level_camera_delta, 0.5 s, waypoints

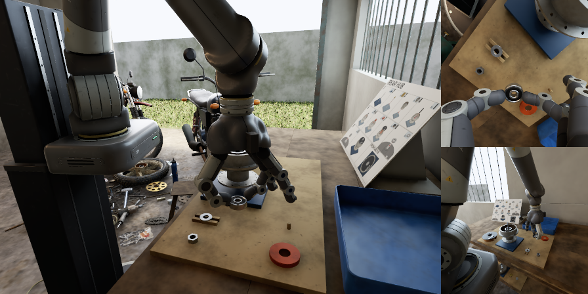R 26 268 445, 0 100 -1, 92 0 38, 28, tips 0 -28 158, 30 99 175, 0 24 160, -30 103 173. Camera 361, -1 33 94, 100 3 0

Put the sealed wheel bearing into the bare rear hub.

R505423594500500500486t500508496i500496502m500487494r500492503
